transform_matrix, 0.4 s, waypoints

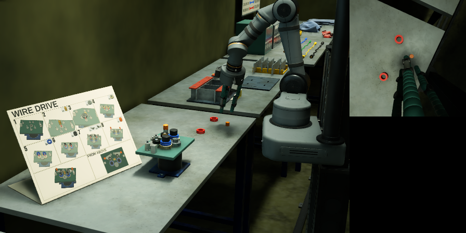R 317 -291 94, 15 -30 -94, -60 -78 16, 40. Base. Camera 180 1736 699, 17 -94 -31, -98 -18 1
matrix: 0.786 -0.600 0.149 0.317 -0.541 -0.785 -0.303 -0.291 0.299 0.158 -0.941 0.094; gripper: 0.040
base: 0.000 0.000 0.000

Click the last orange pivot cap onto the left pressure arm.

matrix: 0.776 -0.617 0.126 0.306 -0.558 -0.767 -0.318 -0.317 0.293 0.176 -0.940 0.057
